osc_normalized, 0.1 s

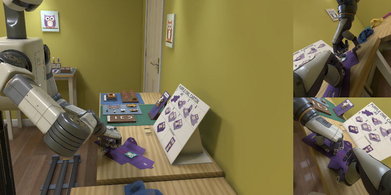R 417 -59 24, 7 5 -100, 81 58 8, 18, tips 17 25 106, 17 71 107, 6 43 74, -10 40 66, -21 39 60. L 427 1 9, 40 -48 -78, -53 57 -63, 0, tips 21 -44 80, 17 -50 125, 6 -44 74, -10 -40 66, -22 -39 60. Base. Camera 388 -1114 593, 17 94 -28, 99 -16 3

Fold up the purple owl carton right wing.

[0.003, -0.003, -0.010, 0.000, 0.000, 0.000, 0.64, -0.005, -0.011, 0.000, 0.000, -0.034, 0.000, 0.000, 0.000, 0.000, 0.000, 0.000, 0.000, 0.000, 0.000, 0.000, 0.000, 0.000, 0.000, 0.000, 0.000, 0.000, 1.00, 0.000, 0.000, 0.000, 0.000, 0.000, 0.000, 0.000, 0.000, 0.000, 0.000, 0.000, 0.000, 0.000, 0.000, 0.000, 0.000, 0.000, 0.000]
